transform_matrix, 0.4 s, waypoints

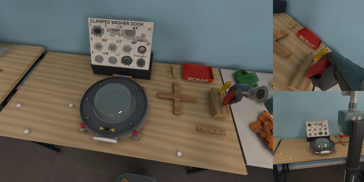R 586 -469 963, 2 0 -100, 100 -2 2, 36, tips 15 21 124, 20 72 126, 3 72 126, -12 65 121, -27 88 110. Base. Camera 125 3 1605, 56 8 -82, 13 -99 0
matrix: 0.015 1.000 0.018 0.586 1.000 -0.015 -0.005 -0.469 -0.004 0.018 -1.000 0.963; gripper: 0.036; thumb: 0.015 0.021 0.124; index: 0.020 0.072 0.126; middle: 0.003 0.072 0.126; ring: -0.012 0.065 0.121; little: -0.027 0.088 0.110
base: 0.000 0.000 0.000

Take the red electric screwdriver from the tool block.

matrix: 0.016 1.000 0.016 0.585 1.000 -0.015 -0.005 -0.469 -0.004 0.016 -1.000 0.977; gripper: 0.022; thumb: 0.017 0.050 0.115; index: 0.020 0.053 0.121; middle: 0.004 0.061 0.122
